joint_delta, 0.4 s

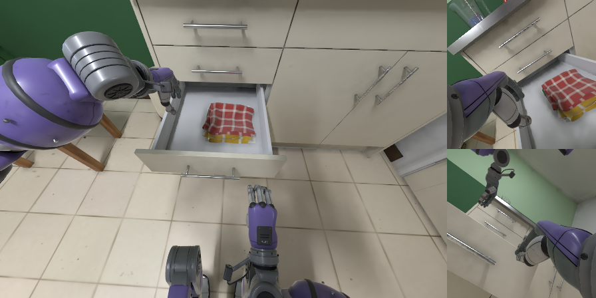R joints 31 37 -71 121 -103 -76 101, 374 -73 564, 89 0 -46, 46 1 89, 0, tips 15 43 124, 22 51 126, 4 49 125, -12 51 122. L joints 96 52 -51 127 36 -83 60, 585 166 694, 18 -5 -98, -98 1 -18, 43, tips 15 -17 125, 21 -76 125, 4 -76 126, -12 -77 122. Torso joints 134. Base. Head 3 57. Camera 238 4 989, 54 3 -84, 5 -100 0

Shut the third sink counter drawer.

R499501499502497499500500t500501499i500498499m500500500r500500500 L501501501504501497501501t500500500i500500501m500499500r500500500 B570501500
